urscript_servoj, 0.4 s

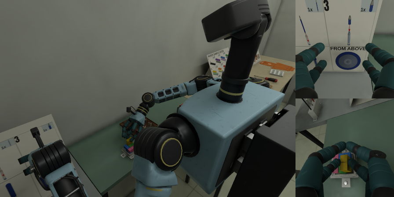R joints 72 18 -97 78 133 -46 34, 426 123 81, -27 78 -56, 95 11 -31, 0, tips 19 -4 130, 19 9 130, -19 13 131, -19 -16 131. L joints -30 29 57 140 56 -77 89, 385 471 215, 79 11 -61, 13 -99 -1, 71, tips 19 44 131, 19 -43 131, -19 -44 131, -19 44 131. Torso joints 749. Base. Camera -145 440 688, 68 -52 -51, -60 -80 2
servoj([1.2610, 0.3213, -1.6877, 1.3575, 2.3184, -0.8039, 0.5852]) # right
rq_move(255) # right
set_thumb([0.019, -0.004, 0.130]) # right
set_index([0.019, 0.009, 0.130]) # right
set_middle([-0.019, 0.013, 0.131]) # right
set_ring([-0.019, -0.016, 0.131]) # right
servoj([-0.5191, 0.5008, 0.9927, 2.4380, 0.9833, -1.3375, 1.5525]) # left
rq_move(93) # left
set_thumb([0.019, 0.044, 0.131]) # left
set_index([0.019, -0.043, 0.131]) # left
set_middle([-0.019, -0.044, 0.131]) # left
set_ring([-0.019, 0.044, 0.131]) # left
set_torso([0.749])
set_base([0.000, 0.000, 0.0000])

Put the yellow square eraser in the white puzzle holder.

servoj([1.2333, 0.3110, -1.6856, 1.3296, 2.3132, -0.8053, 0.5598]) # right
set_thumb([0.019, -0.003, 0.130]) # right
set_index([0.019, 0.006, 0.129]) # right
set_middle([-0.019, 0.009, 0.129]) # right
set_ring([-0.019, -0.010, 0.129]) # right
rq_move(92) # left
set_index([0.019, -0.044, 0.131]) # left
